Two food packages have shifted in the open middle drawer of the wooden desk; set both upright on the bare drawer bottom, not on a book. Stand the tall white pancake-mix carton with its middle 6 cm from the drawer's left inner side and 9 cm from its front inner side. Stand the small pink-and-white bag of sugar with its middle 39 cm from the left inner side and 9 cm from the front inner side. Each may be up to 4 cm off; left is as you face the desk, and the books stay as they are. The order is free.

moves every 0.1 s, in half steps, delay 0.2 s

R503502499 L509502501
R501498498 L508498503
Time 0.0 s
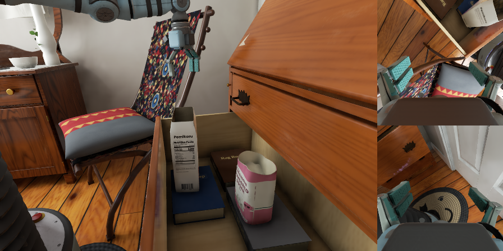C522 R372577240586550493471537412120e285519278 L496524442501600500437500422120e443468416

R501486498e485476505 L509486504e499474504
R501470498e487458506 L509468504e501456503
R503454499e485446505 L509454501e497446505
R503448499e481444504 L509448501e495444508
R503454499e482448505 L509454501e495448508
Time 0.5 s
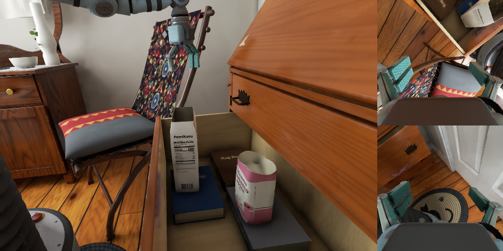C522 R372571240586550493471537412120e285516278 L496519442501600500437500422120e443464416

R503462499e485450505 L509460501e496450507
R503464499e487452506 L511464502e496450507
R501462498e487450506 L511464502e496450507
R501470498e491452506 L509470504e497452505
R503484499e493466507 L509484504e497464505
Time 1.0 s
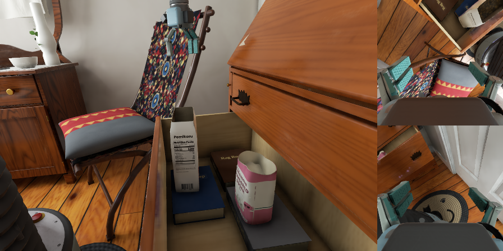C522 R371558240586550493471537412120e284501278 L496505442501600500437500422120e443450416

hold
hold
hold
R501502498
L509500501
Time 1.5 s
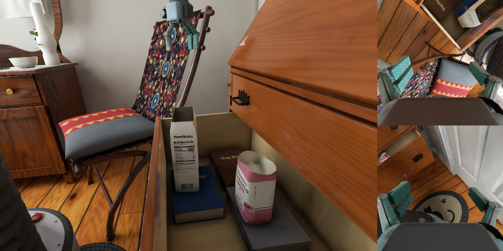C522 R372555240586550493471537412120e285498278 L496503442501600500437500422120e443447415

L509506494503490502500
L506512483507476507500
L504520469514460511500
L501524458517448514496
L501528451521444511500
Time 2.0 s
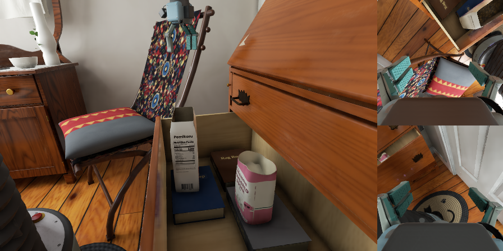C522 R372555240587550493472537411120e285498278 L495504439498600504447502415120e442448416

L501530448523444508494
L501532443526442505500
L500532441526442500500
L503534437528446494500
L505534437529448488497
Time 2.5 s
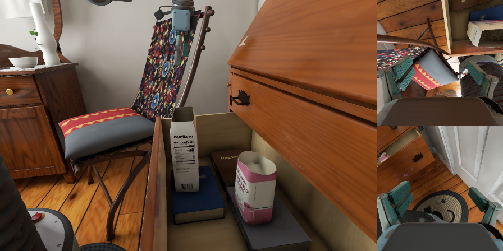C522 R372555240586550493471537412120e285498278 L493511425485597521496521402114e444458409

L506536432528448483500
L507536431529450478500
L506538428528450475500
L509540424527452470497
L509540424525456466500
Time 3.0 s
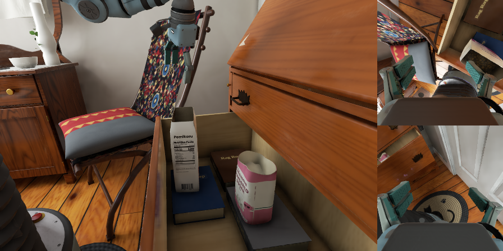C522 R372555240586550493471537412120e285498278 L492519407484591539545542421111e445470396

L508540422522456462500
L505540422520456458500
L505540422517458456497
L506542421514460452500
L506542421513462451500
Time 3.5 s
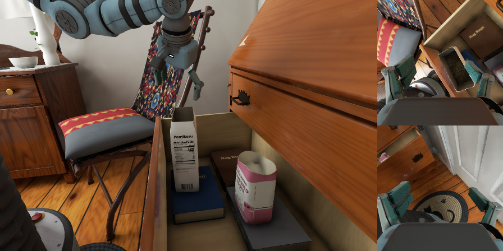C522 R372555240586550493471537412120e285498278 L492528387495584554584533457106e442481377

L506538428511466457500
L507532442508474465500
L508522462504484476500
hold
hold
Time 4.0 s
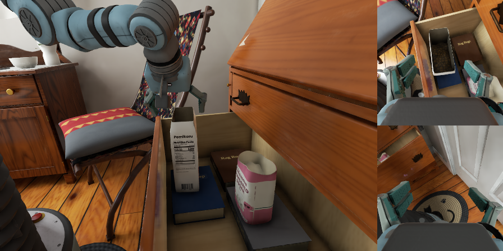C522 R372556240586550493471537412120e285498278 L492537369508577563599501487105e437485359

hold
hold
L507506497
L507510500
L510520511500502500500
L511534524500506500497
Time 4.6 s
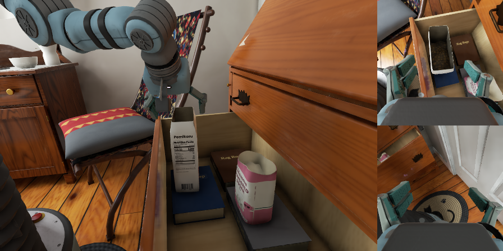C522 R371555240587550493472537412120e285498278 L493537369509577563599499488105e436485357

L512546536500508500500
L513552539500506500491
L512550536500504500500
L514544530
L513534520
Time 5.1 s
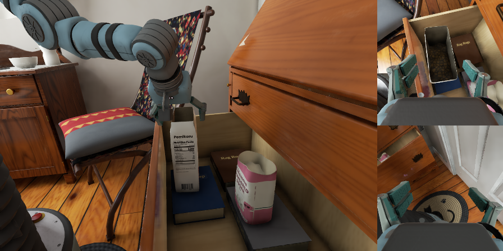C522 R372555240587550493472537412120e285498278 L494545376511577563599499483096e436487361

L511522509
L509514504
hold
hold
L509508497500500500469
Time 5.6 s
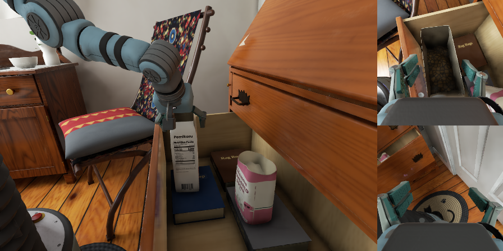C522 R372555240587550493472537412120e285498278 L494551382512577562598499483096e437486363

hold
hold
hold
hold
hold
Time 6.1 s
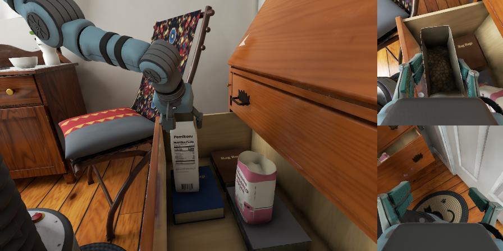C522 R372555240587550493472537412120e285498278 L495551382512577562598499482076e437486363

L508508498
L508502498
L508496498
L508488498
L507482497
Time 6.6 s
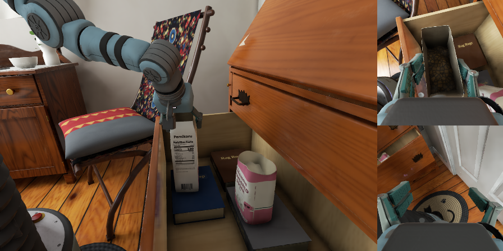C522 R372555240586550493471537412120e285498278 L495550381512577562598499482074e437486363

L507480497
L505480496
hold
hold
hold
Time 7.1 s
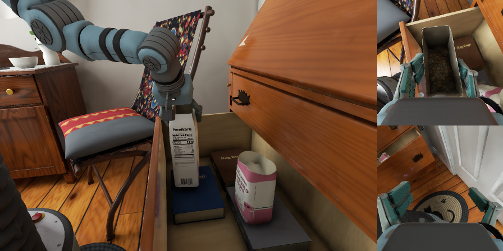C522 R372555240586550493471537411120e285498278 L495545381512578562598499482073e436488366

L507500497
hold
hold
L507502497
hold
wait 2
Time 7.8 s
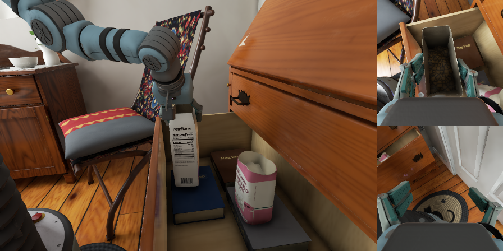C522 R372555240586550493471537411120e285498278 L495546382512577562598499482073e436487366

L505500503502508501500
L504500512502518501500
L501500520501526498500
L501500527503532499500
L501500527502536501500
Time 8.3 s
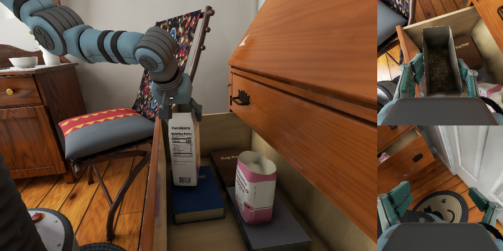C522 R372555240586550493471537412120e285498278 L495546383518578561596499473073e433490369

L502498525502534501500
L501498524502534501500
L501500524502534501500
L501500524503534499500
L501500524503534499500
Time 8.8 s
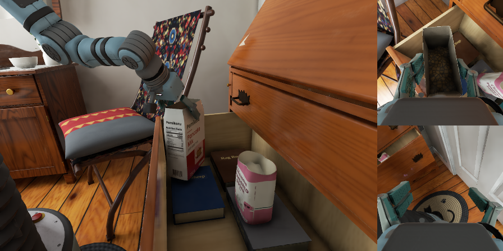C522 R372555240586550493472537411120e285498278 L495546391537578551582498443073e424495386

L501498524502534501500
L501498524502534501500
L499498523504534501500
L499498523504534501500
L501498524503534499500
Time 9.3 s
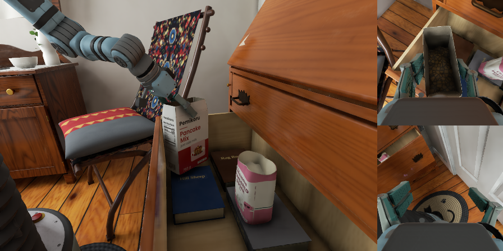C522 R372555240586550493472537411120e285498278 L495546398552578536559498419073e417490405

L501500524503534499500
L501500524503534499500
L501500524503534499500
L501504524504532501500
L502512525504532501500
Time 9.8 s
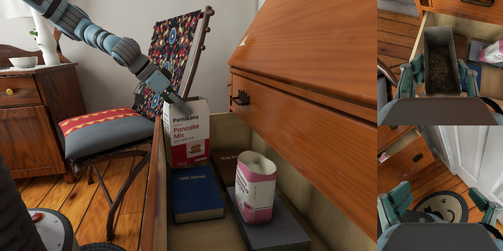C522 R372555240586550493472537411120e285498278 L494546404562577517529498404072e415479421

L502528523503528499500
L501546520503522499500
L501558513503512499500
L501558506
L502544501
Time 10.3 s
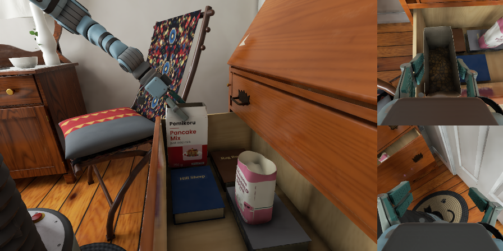C522 R372555240586550493472537411120e285498278 L494553410564577500502498400072e414473426

L503530499500498500514
L503520499
hold
hold
L503506499499500502500
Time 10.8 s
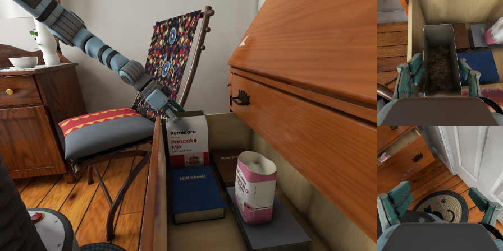C522 R371555240587550493472537412120e285498278 L494561410564577501502500400085e412482419

L503504499
hold
hold
hold
hold
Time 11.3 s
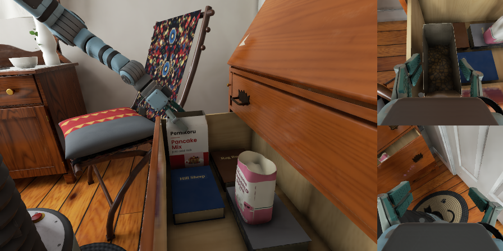C522 R372555240587550493472537412120e285498278 L493561410564577501502499400086e412482420

hold
L504508501
hold
L506506502
hold
hold
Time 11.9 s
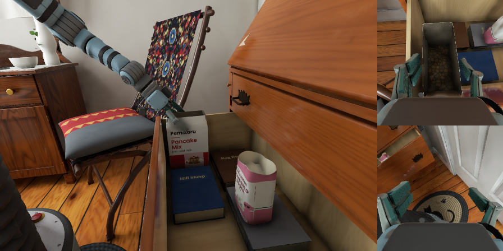C522 R372555240587550493472537412120e285498278 L494562410564577501502499400086e412483419

L502484501
L497460501500500500503
L495438497
L498432484501500498507
L514448452
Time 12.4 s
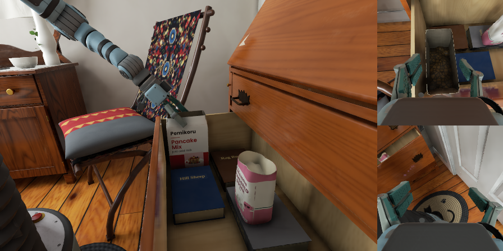C522 R372555240587550493472537411120e285498278 L492553411564577501503499400089e413474426

L532470421501498496505
L545492405499496494500
L546506404500496493505
L544514402500498493500
L546518401500498493505
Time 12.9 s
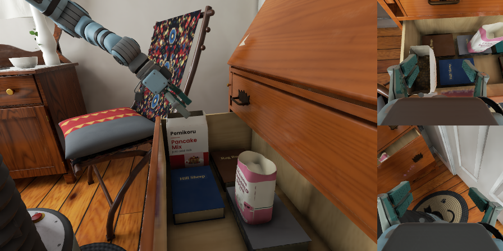C522 R372555240586550493471537412120e285498278 L498545394566575502504499400100e415476423

L547522402500498493500
L546526404500496493505
L544532402500496493500
L543538404500496493505
L546542408500496493500
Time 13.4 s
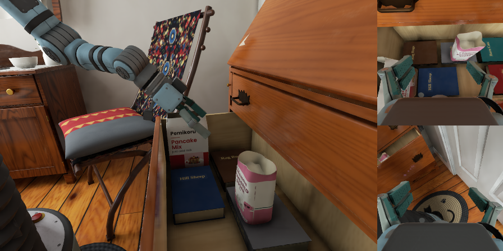C522 R371555240586550493471537412120e285498278 L509550368570572504507499400113e418495394

L546546411502498494500
L537542429501498496500
L527532448
L517522470498500499500
hold
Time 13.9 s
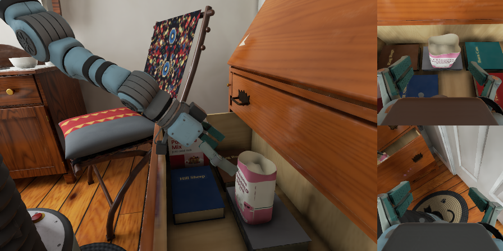C522 R372556240586550493471537412120e285498278 L519558346573568506509499400118e429493363

hold
L510514499
hold
hold
hold
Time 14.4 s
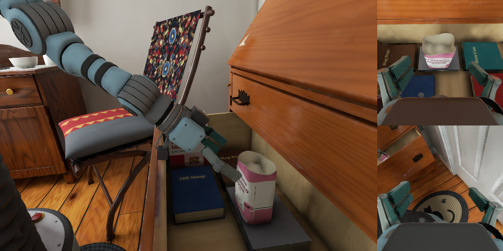C522 R371555240587550493472537412120e285498278 L519559344573568505508499400118e432489358

hold
hold
L509514497
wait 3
R503504499
R503508499 Le482522520
R501514498e485504505 L509510497e478534526
R501520498e485510505 L508510498e475544531
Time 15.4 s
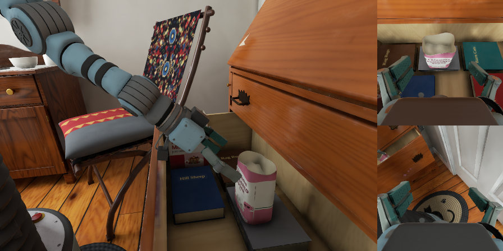C522 R372556240587550493472537411120e285498278 L519559344573568505509499400118e432490358

R503524499e485514505 Le474548533
R503530499e485520505 L508508498501498498500e473554535
R503534499e483526504 L508506498e473558537
R501538498e483528504 L506506499e475560539
R501540498e485532505 Le478558538
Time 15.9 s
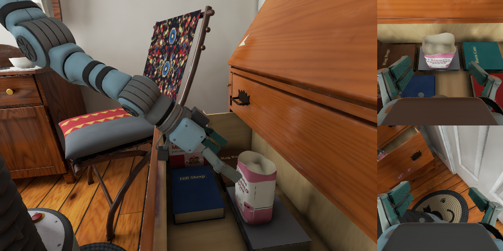C522 R372561240587550493472537412120e285503278 L519559344573568506509499400118e429497361

R501544498e485534505 L506504499e482558536
R503546499e485536505 Le484556535
R503548499e485538505 L506504499e488554533
R501546498e485538505 Le490552530
R501546498e485536505 Le493550529
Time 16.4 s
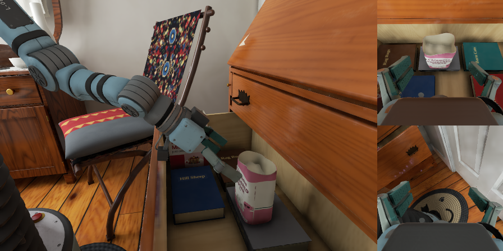C522 R372571240587550493472537412120e285513278 L519559344573568506509499400118e427510366

R501546498e485538505 Le494548527
R503544499e485536505 Le497546527
R503542499e485532505 Le498540525
R501538498e487528506 L503506499e497536522
R501534498e488524504 Le499530521
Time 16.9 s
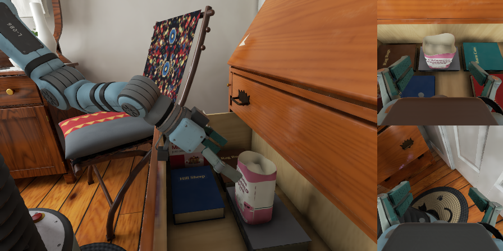C522 R372583240587550493472537412120e285525278 L519559344574568506509499400118e427522370

R500528500e487518506 Le500526519
R502524501e487514506 Le500522519
R503518499e488510504
R503514499e488504504 L504506498
hold
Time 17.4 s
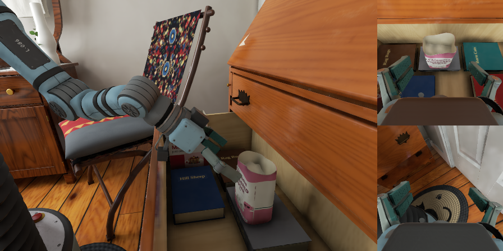C522 R372590240587550493472537412120e285533278 L519559344574567506509499400118e428529371

hold
R501504498
hold
hold
L516518501
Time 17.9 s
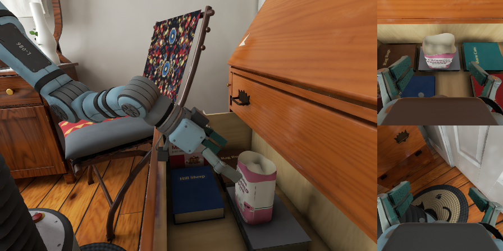C522 R372592240587550493472537411120e285534278 L519560344574567506509499400118e428530371

L531530504502496501500
L546542506503494499500
L552548508501492498500
L554550509
L549546506
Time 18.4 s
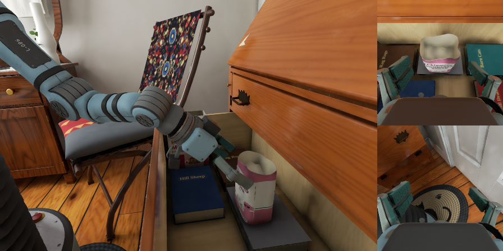C522 R372592240586550493471537412120e285534278 L527567345573567510513500401118e433526365

L538534503
L526524500500500500464
L517516499
hold
hold
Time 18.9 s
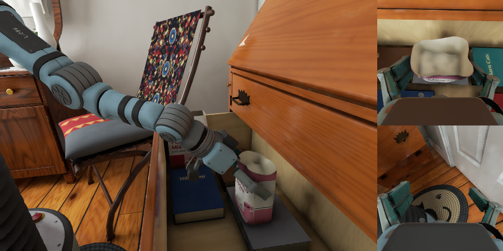C522 R372592240586550493472537412120e285534278 L535573346573567510513500401110e440518359

hold
hold
L508508498
L507504497
L504498498
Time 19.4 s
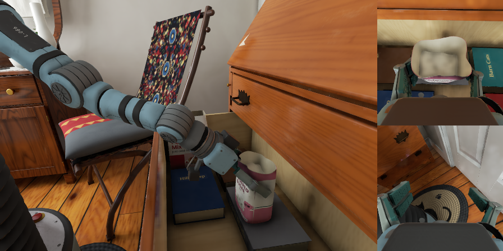C522 R372592240586550493472537412120e285534278 L535573346573567510513500401086e441517359

L497488498
L488478497
L488474497
L489474495
L497482498
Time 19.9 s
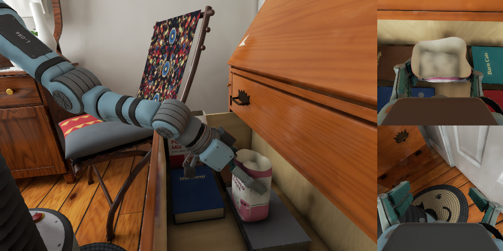C522 R372592240586550493471537412120e285534278 L532571346572568510514500401086e438521362

hold
hold
L504496498501498498500
L504496498
hold
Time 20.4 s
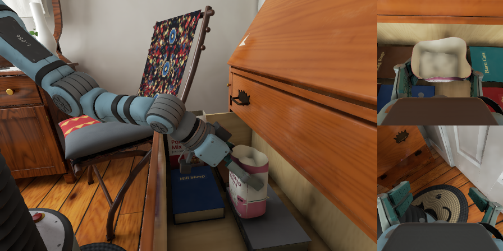C522 R372592240586550493471537412120e285534278 L530568346573568510514500401086e436524364

L502498497501502498500
L497498493501510498500
L490498489498520499500
L484498485498528499500
L479498481501534498500
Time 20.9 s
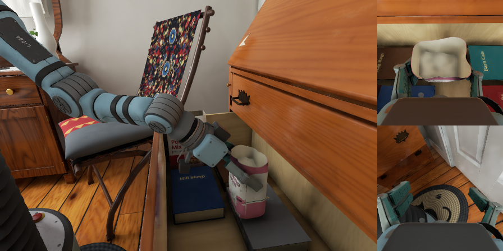C522 R372592240586550493471537412120e285534278 L529568345574568505507500400086e434525367

L477498480501538498500
L477498480501540498500
L479498481501540498500
L477498480501538498500
L479498481501538498500
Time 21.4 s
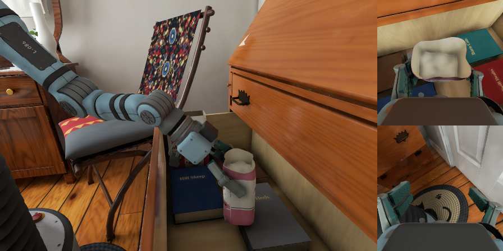C522 R372592240586550493472537411120e285534278 L523568341572568482476500403086e430528376

L476498482501538498500
L479498481498538499500
L479498481500538500500
L478498483501540498500
L478498483501540498500
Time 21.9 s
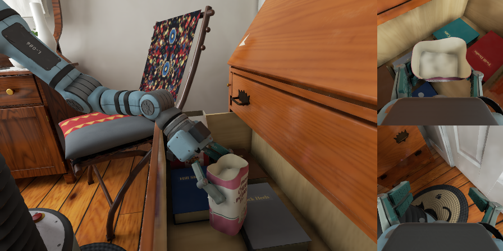C522 R372592240586550493472537411120e285534278 L517568336561567458444499417086e429528385

L476502482500538500500
L475508484500538500500
L474522485500538500500
L474536488500534500500
L479550491500526500500
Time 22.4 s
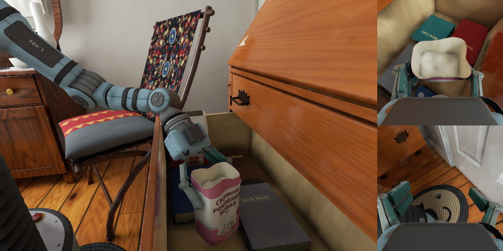C522 R372592240586550493471537412120e285534278 L509570331542567439417500444086e431525387

L486558496501518498500
L493550500
L499536502500502500518
L503516502
hold
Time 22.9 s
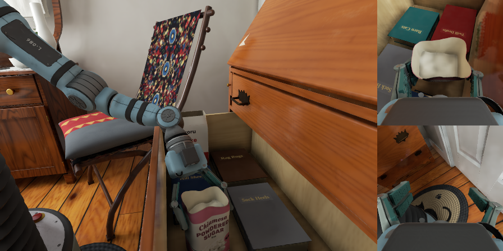C522 R372592240586550493471537412120e285534278 L505582329531567432409501459086e433525381

hold
hold
hold
hold
L507484500
L507460500502500501504
